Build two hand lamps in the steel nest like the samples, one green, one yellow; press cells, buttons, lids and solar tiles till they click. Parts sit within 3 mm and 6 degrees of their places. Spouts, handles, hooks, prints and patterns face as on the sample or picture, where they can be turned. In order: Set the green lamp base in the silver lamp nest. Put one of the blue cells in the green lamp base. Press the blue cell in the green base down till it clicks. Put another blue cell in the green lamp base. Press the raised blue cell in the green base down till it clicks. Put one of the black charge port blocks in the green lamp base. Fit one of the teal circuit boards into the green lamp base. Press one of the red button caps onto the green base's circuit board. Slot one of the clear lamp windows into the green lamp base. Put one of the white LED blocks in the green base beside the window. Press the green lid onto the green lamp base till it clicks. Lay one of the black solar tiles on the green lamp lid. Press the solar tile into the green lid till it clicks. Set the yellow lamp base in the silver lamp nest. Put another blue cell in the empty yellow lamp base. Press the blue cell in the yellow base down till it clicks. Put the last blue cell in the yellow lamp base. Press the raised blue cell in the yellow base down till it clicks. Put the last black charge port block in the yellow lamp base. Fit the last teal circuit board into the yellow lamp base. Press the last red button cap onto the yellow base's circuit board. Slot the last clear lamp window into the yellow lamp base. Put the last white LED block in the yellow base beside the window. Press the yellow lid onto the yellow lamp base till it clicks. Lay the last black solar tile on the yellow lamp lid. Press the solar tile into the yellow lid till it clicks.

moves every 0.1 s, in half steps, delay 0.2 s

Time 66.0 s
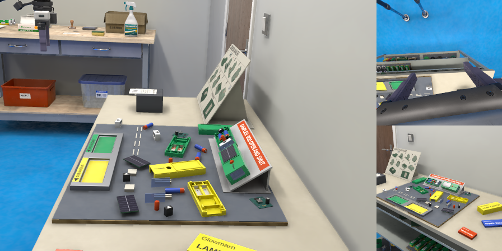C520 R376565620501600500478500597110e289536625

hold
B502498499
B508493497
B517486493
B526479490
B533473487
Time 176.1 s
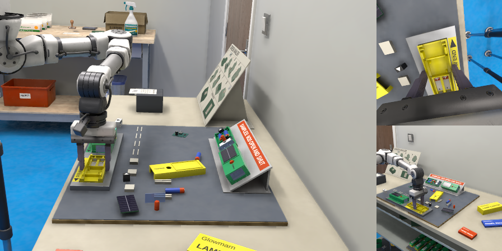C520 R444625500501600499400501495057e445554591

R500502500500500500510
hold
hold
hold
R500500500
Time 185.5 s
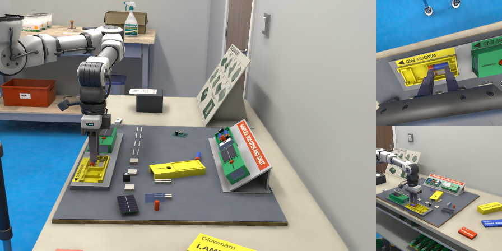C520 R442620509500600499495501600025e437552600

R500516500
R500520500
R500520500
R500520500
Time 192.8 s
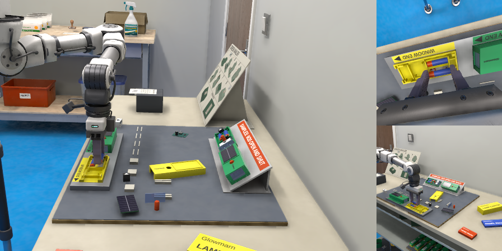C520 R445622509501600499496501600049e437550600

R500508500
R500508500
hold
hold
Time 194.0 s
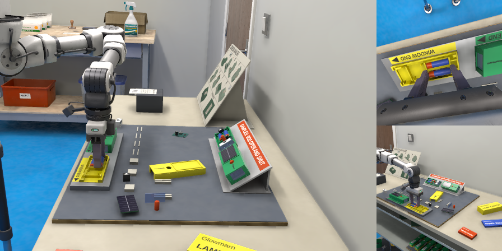C520 R445624509501600499496501600055e437552600

R500482500
R500478500
R500484500
R500492500
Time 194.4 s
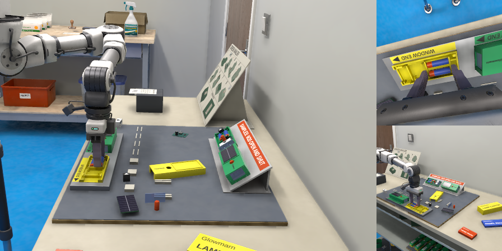C520 R445623509501600499496501600055e437551600

hold
hold
R500500500500500500469
hold
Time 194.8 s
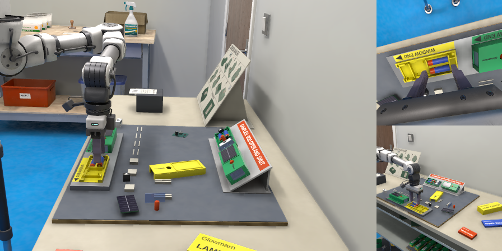C520 R445620509501600499496501600055e437549600

hold
hold
hold
hold
R500502500
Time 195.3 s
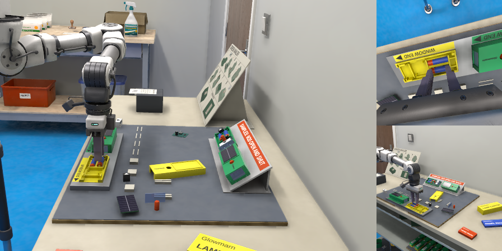C520 R445620509501600499496501600029e437549600

R500508500
R500516500
R500520500
R500520500
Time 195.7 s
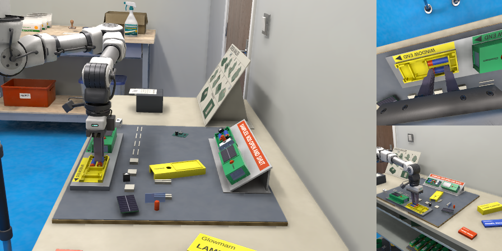C520 R445621509501600499496501600024e437550600

R500520500
R500518500
R500520500
hold
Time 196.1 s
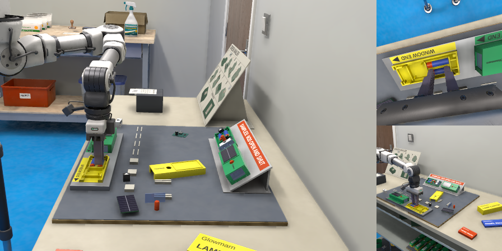C520 R445623509501600499496501600024e437551600

hold
R503494499
R511470493499498502500
R536458474500490500500
R562464456500482500500e536490455
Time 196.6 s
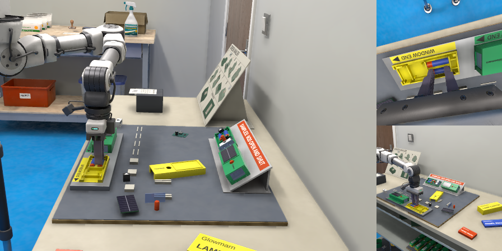C520 R445623509501600500496500600024e437551599

R578484444500480500500e546506446
R578500444500480500500e544512445
R561514458500484500500e535512453
R542526470500490500500e524516468
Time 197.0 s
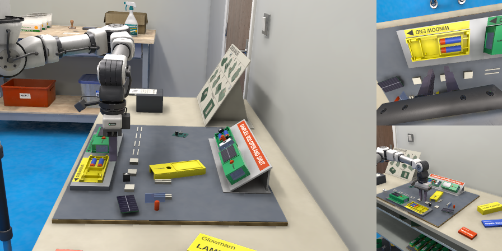C520 R458616500501600500484501599024e444549592

R524530485e512514483
R508528494
R501516498
hold
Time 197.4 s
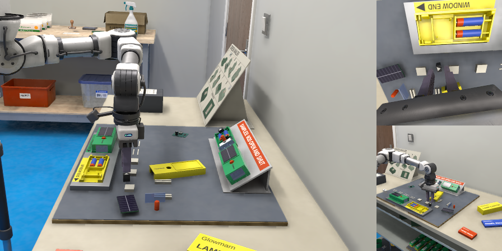C520 R466621495500600500477500597024e449552584

R500502500
hold
hold
hold
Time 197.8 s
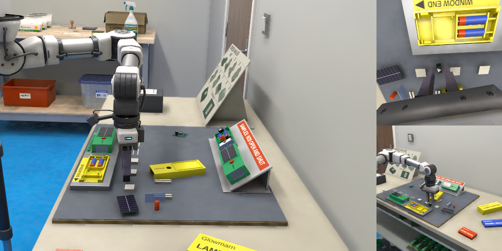C520 R466623494501600500478500597024e449553584

R500506500
R500514500
R500516500
R500510500
hold
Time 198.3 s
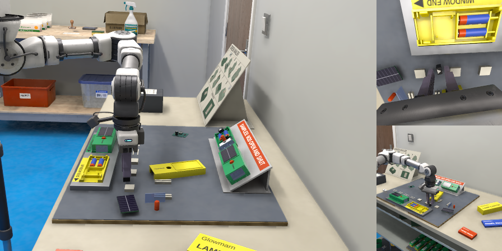C520 R466624495501600500478500597024e449553584

R500502500
R500502500498502499485
hold
R500500500500500500500
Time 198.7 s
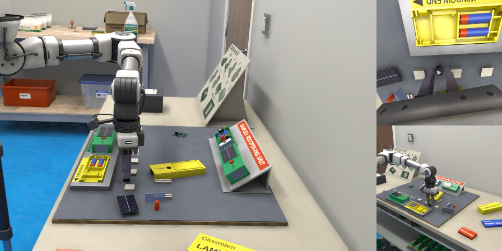C520 R466626494501600500478500597024e450554584

hold
hold
hold
hold
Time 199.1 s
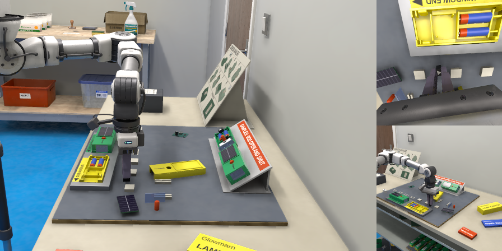C520 R466626494501600499478501598011e449554584

hold
R497474503500502500500
R490450509500504500500
R474436525500508500500
R457442545500512500500
R441460560500514500500
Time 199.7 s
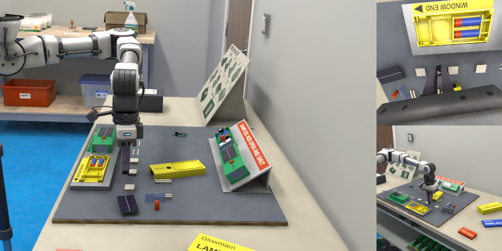C520 R464619496501600499480501598011e449551585

R432480570502514501500
R432496570502514501500
R437508565499512502500
R449520550499508502500
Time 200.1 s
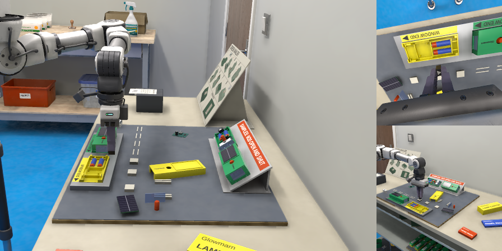C520 R452612509501600500490501599011e439546597

R465528534
R482528517502502501500
R494526506
R499516502
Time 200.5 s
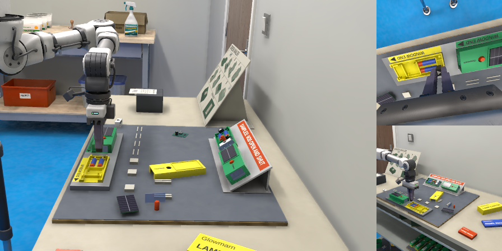C520 R443616518501600499495501600011e428547608

hold
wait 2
R500502500
R501506498
R501508498
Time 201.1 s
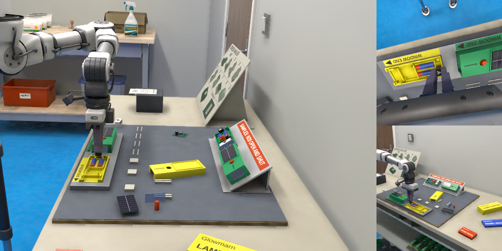C520 R443619518501600500495500600011e428549608

R500510500
R500510500
R500512500
R500512500
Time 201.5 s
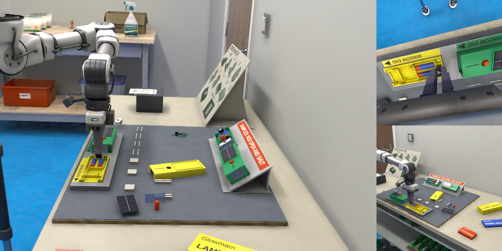C520 R443620518501600500495500600011e428549608

R500510500
R500508500
hold
hold
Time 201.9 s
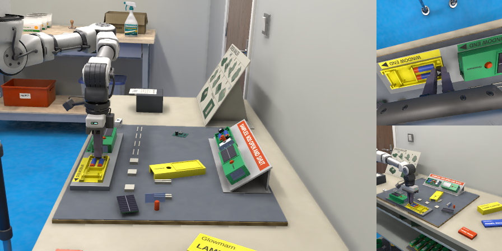C520 R443622518501600500495500600011e429551608

R500500500500500500506
hold
hold
hold
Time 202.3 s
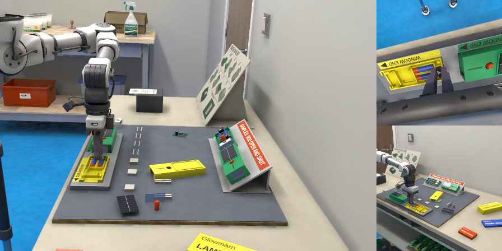C520 R443623518501600500495500600011e429551608

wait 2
R504476506e491496508
R514454515
R538456545500498500500
R561474574500496500504
